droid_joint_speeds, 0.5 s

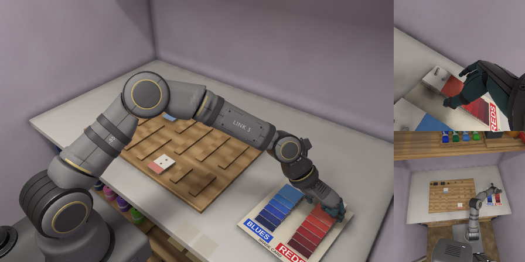R joints 3 53 -45 84 9 26 69, 502 -375 47, 26 -4 -96, -12 -99 1, 44, tips 13 1 105, 12 78 106, 6 36 62. Torso joints 514. Base. Camera -24 -442 651, 58 53 -62, 65 -76 -4

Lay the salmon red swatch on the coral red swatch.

[-0.96, -0.37, -0.49, 0.81, -0.19, -0.09, 0.32, 0.46, 0.000, 0.000, 0.000, 0.000, 0.000, 0.000, 0.000, 0.000, 0.000, 0.000, 0.000, 0.000, 0.000]
